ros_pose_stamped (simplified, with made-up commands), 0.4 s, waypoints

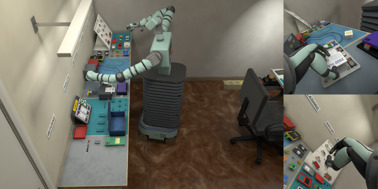R 428 -401 271, 56 -5 -83, 82 16 55, 0, tips 15 30 90, 15 49 92, 6 37 63. L 525 225 33, -45 -8 -89, -13 99 -2, 25, tips 13 -13 91, 14 -64 92, 6 -37 53. Base. Camera -163 1898 1450, 14 -73 -66, -98 -19 0
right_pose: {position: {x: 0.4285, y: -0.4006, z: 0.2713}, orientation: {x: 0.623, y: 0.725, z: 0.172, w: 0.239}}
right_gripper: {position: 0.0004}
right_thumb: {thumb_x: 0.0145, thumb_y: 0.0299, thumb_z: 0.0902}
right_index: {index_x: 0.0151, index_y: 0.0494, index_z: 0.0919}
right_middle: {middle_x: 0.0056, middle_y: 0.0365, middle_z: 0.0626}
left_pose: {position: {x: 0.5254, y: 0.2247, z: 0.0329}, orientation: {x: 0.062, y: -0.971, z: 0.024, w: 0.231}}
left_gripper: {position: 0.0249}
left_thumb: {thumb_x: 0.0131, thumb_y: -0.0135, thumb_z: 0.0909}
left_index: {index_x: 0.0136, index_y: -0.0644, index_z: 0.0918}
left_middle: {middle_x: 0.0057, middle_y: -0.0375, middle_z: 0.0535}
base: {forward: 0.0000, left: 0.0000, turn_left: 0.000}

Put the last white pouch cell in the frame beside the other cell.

right_pose: {position: {x: 0.4280, y: -0.4006, z: 0.2704}, orientation: {x: 0.624, y: 0.724, z: 0.170, w: 0.240}}
right_gripper: {position: 0.0000}
right_thumb: {thumb_x: 0.0146, thumb_y: 0.0299, thumb_z: 0.0906}
right_index: {index_x: 0.0159, index_y: 0.0499, index_z: 0.0913}
right_middle: {middle_x: 0.0055, middle_y: 0.0366, middle_z: 0.0627}
left_pose: {position: {x: 0.5267, y: 0.2290, z: 0.0149}, orientation: {x: 0.062, y: -0.971, z: 0.021, w: 0.229}}
left_gripper: {position: 0.0094}
left_thumb: {thumb_x: 0.0121, thumb_y: -0.0165, thumb_z: 0.0899}
left_index: {index_x: 0.0136, index_y: -0.0614, index_z: 0.0908}
left_middle: {middle_x: 0.0057, middle_y: -0.0374, middle_z: 0.0542}
base: {forward: 0.0000, left: -0.0001, turn_left: 0.000}
